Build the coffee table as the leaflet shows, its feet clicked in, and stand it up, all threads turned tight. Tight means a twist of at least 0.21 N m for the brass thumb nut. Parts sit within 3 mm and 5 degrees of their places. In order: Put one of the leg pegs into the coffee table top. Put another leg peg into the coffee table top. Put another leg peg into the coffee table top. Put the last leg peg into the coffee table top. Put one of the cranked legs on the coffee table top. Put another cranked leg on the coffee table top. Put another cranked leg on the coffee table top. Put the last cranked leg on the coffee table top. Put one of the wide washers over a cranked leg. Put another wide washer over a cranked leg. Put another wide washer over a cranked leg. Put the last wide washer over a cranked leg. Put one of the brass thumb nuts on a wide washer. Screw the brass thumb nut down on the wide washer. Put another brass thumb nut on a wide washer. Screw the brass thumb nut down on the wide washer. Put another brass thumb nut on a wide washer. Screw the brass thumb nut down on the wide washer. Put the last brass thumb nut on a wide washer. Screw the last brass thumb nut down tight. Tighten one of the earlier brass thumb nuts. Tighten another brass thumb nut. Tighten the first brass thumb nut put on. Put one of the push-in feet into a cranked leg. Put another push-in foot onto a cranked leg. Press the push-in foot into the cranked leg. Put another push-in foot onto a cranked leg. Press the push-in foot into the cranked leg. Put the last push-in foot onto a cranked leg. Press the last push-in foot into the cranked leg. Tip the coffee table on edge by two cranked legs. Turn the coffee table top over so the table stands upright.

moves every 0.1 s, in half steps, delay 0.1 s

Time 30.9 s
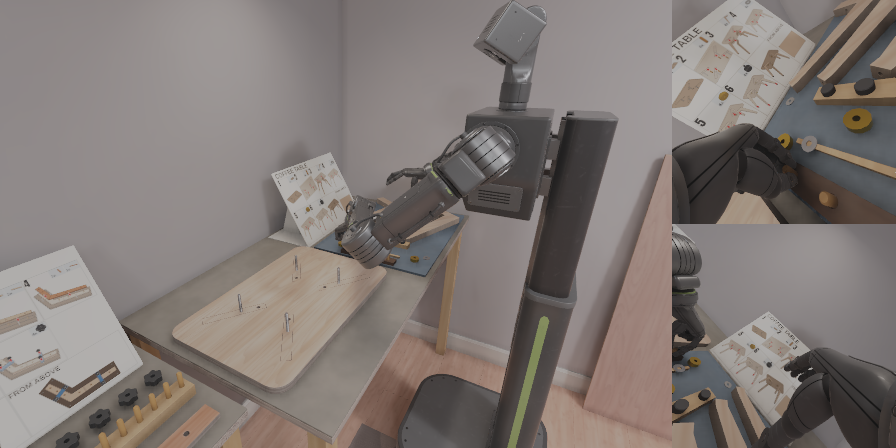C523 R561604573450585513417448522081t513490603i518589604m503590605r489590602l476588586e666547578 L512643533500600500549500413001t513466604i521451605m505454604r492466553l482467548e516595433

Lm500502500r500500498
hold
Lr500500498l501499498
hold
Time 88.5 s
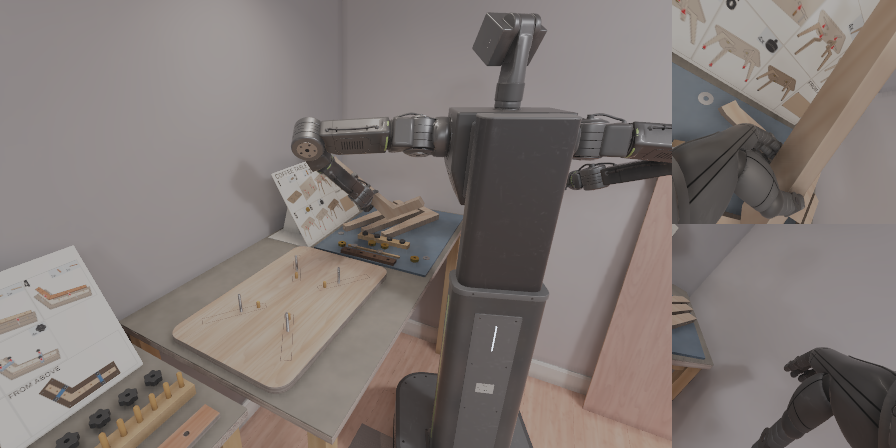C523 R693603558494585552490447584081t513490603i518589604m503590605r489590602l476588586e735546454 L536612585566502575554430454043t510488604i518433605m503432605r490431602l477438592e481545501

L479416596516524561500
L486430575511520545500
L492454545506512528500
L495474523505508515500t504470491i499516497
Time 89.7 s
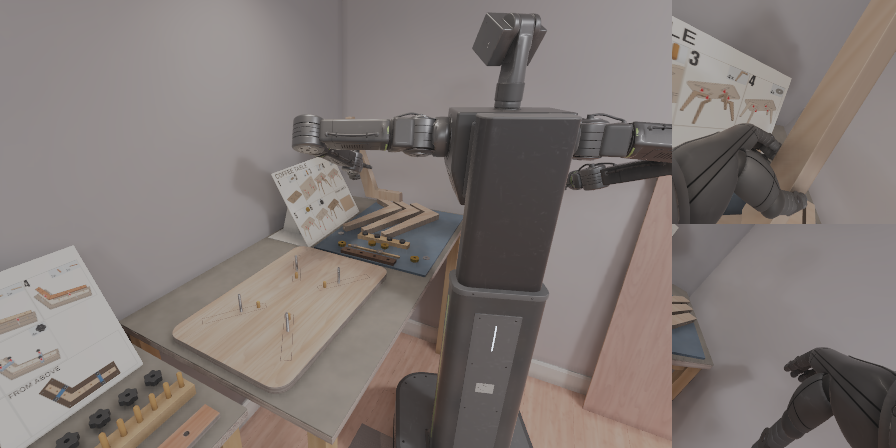C523 R693603558494585552490447584081t513490603i518589604m503590605r489590602l476588586e735546454 L532592609573529561568469434043t513488604i516433605m503433605r489433602l477438592e481542503

L494486507500504510500
L495490503500504508500
Re512500541 L498496498e508504541
hold
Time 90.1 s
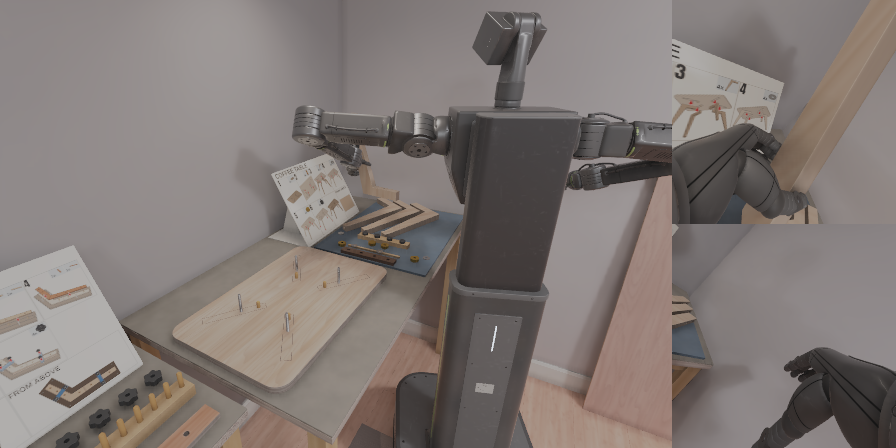C523 R693603558494585552490447584081t513490603i518589604m503590605r489590602l476588586e735547454 L531590611573534559568473432043t513488604i516433605m503433605r489433602l477438592e482535507

Lt502469492
hold
hold
hold
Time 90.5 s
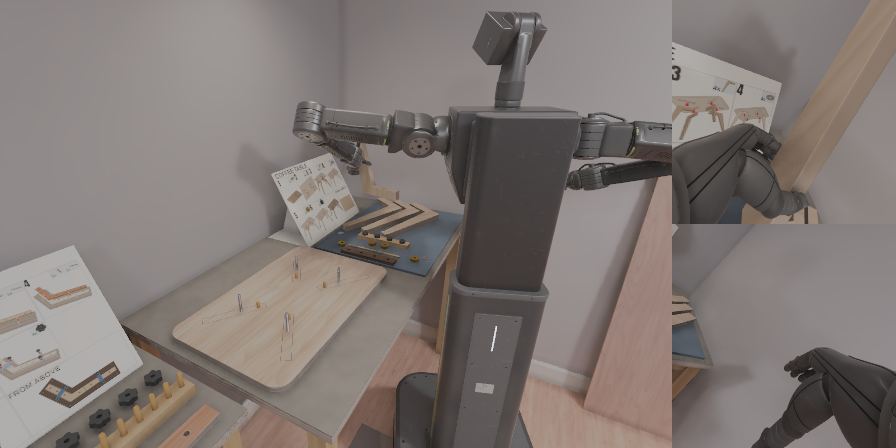C523 R693603558494585552490447584081t513490603i518589604m503590605r489590602l476588586e735546454 L532589612573534559568473432043t513488604i516433605m503433605r489433602l477438592e482534508

hold
hold
L497502485
hold
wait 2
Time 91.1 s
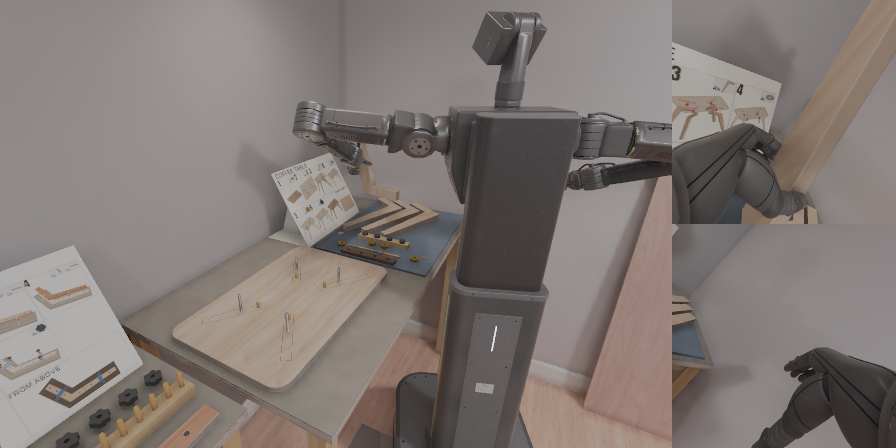C523 R693603558494585552490447584081t513490603i518589604m503590605r489590602l476588586e735546454 L532589612573534559568473432043t513488604i516433605m503433605r489433602l477438592e482534508

L495504487
B500500503
B499500509
B498500517
B498499525
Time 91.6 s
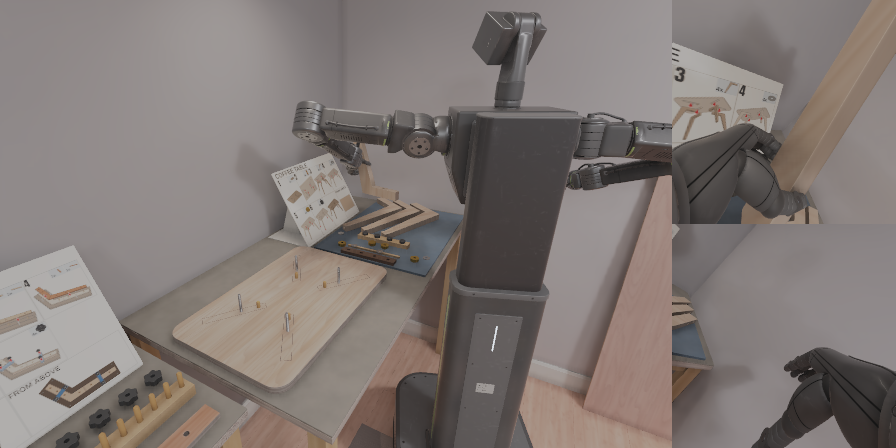C523 R692603559493585552489447584081t513490603i518589604m503590605r489590602l476588586e735546455 L530589611572534560569473432043t513488604i516433605m503433605r489433602l477438592e482534506

B498499534
B497499541
B496499548
B496498554
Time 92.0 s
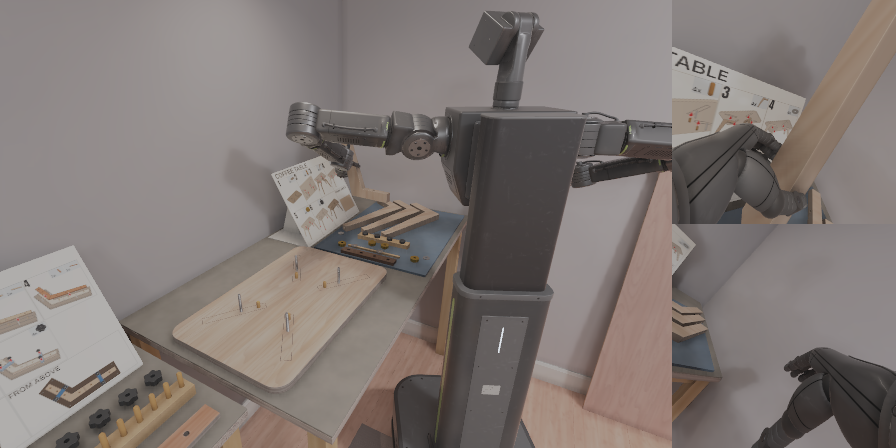C523 R683603566488585551481447583081t513490603i518589604m503590605r489590602l476588586e736546467 L517589601566534567575473439043t513488604i516433605m503433605r489433602l477438592e479534493

B495498561
B495498566
B493499573
Lt501469492 B492500577
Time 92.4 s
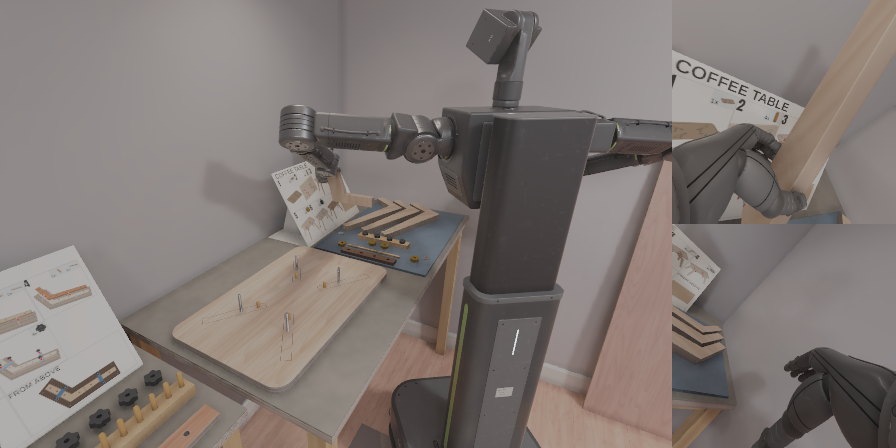C523 R667603575479585549467447578081t513490603i518589604m503590605r489590602l476588586e735546489 L497588581553534577585474453043t513488604i516433605m503433605r489433602l477438592e477534469

B493499578
B494498579
L497504493 B495497581
B495497582
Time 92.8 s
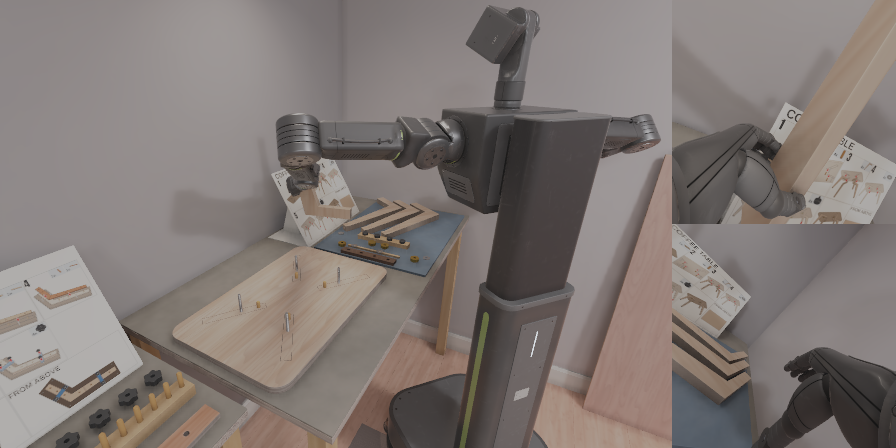C523 R637604583469585542449448568081t513490603i518589604m503590605r489590602l476588586e725547519 L470590548533534588593473475043t511489604i516433605m503433605r489432602l477438592e480536435

B494497581
B493497579
L481514494 B493497579
B494498577
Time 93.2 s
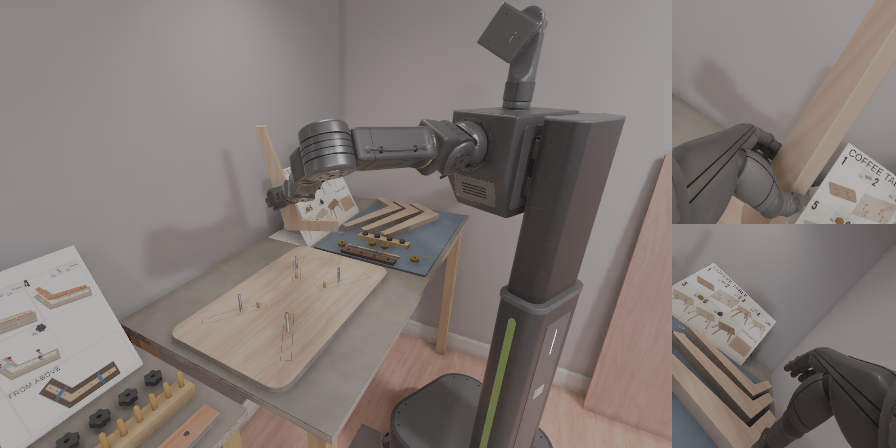C523 R612604585458585533434447553081t513490603i518589604m503590605r489590602l476588586e708547546 L459588509510535593597474499043t511489604i516434605m503433605r489432602l477438592e492537403

L487508495t504469492 B495499573
L499498494 B495498568
B495498563
R501496496 B495498557
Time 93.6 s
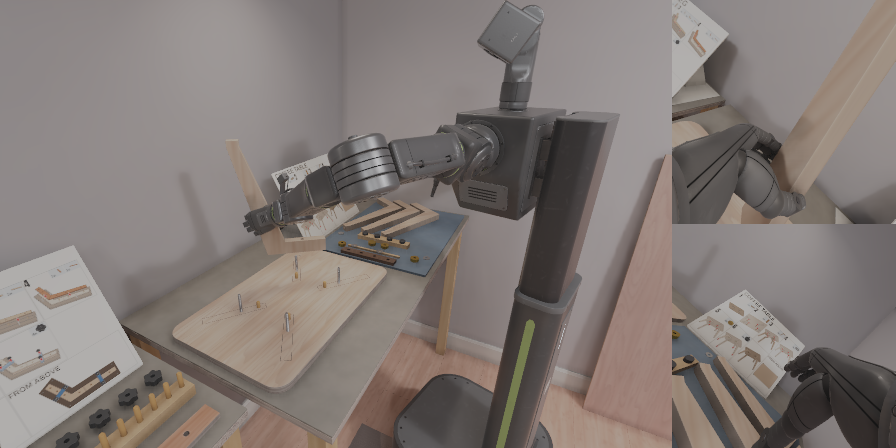C523 R583604580453585523423448537081t513490603i518589604m503590605r489590602l476588586e687547565 L450590473490535593594473520043t512489604i516434605m503433605r489432602l477438592e509538376

L499502494502500500500 B496498551
B497499545
B497499538
B498499529
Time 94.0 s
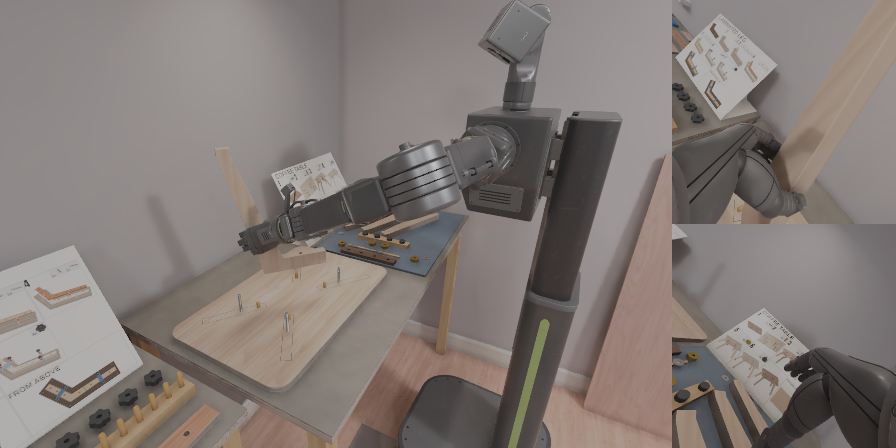C523 R564604572450585514418448523081t513490603i518589604m503590605r489590602l476588586e667547576 L452589444474535590589473536043t512489604i516434605m503433605r489432602l477438592e528538358

B498500521
B499500513
B499500506
L501504494
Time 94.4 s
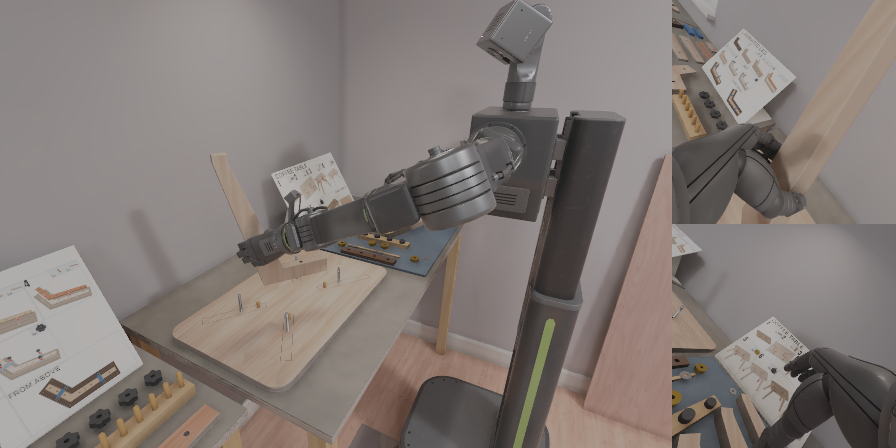C523 R559604569449585512417448519081t513490603i518589604m503590605r489590602l476588586e663547578 L454589434469534589587473541043t512489604i516434605m503433605r489432602l477438592e533538354

hold
hold
hold
R501498496500500500500 L475504484510502508500
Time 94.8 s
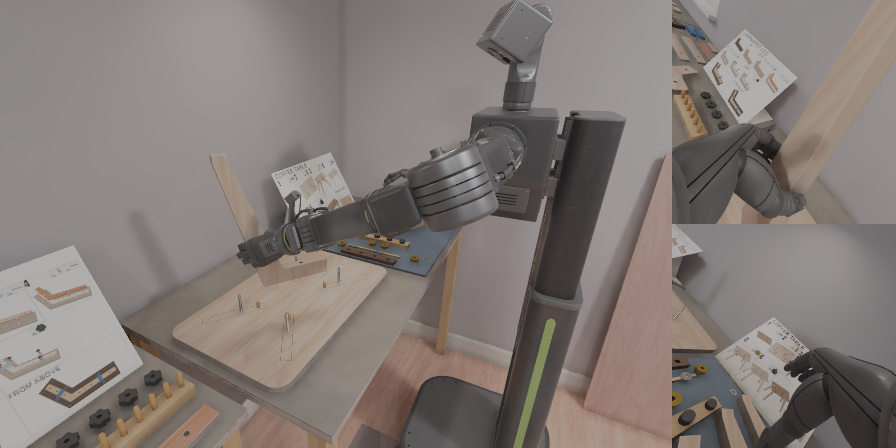C523 R558604569449585511417448519081t513490603i518589604m503590605r489590602l476588586e662547578 L454589434468534588587473541043t512489604i516434605m503433605r489432602l477438592e533538354

L446508474517504518500
L425510467524506523500
L419514466522508521500
L419516468519506516500
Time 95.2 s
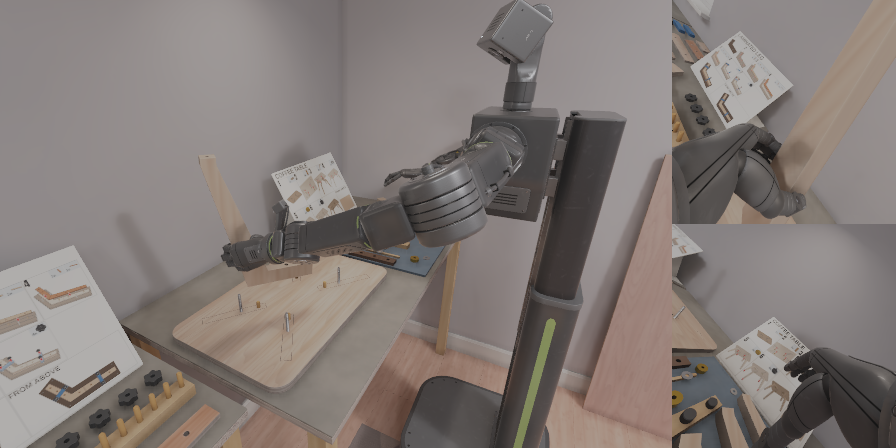C523 R559604569449585511417448519081t513490603i518589604m503590605r489590602l476588586e663547578 L445589432468523592590478537043t512489604i516434605m503433605r489432602l477438592e531544355

R497498495 L415518467514504513500t505469491r500505500
L410516470512502511500
L410514481505502503500
L406514492499502494500
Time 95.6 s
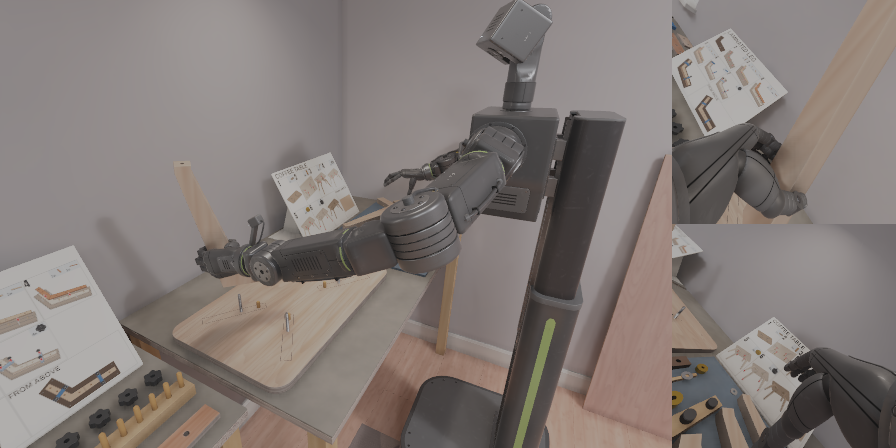C523 R559604569449585511417448519081t513490603i518589604m503590605r489590602l476588586e663547578 L432591431470514594593483533043t514488604i516433605m503433605r489433602l477438592e526556360

L402512501492498488500
L405514512485498483500t502469492
L417526525480496477500
L431532528476494477500
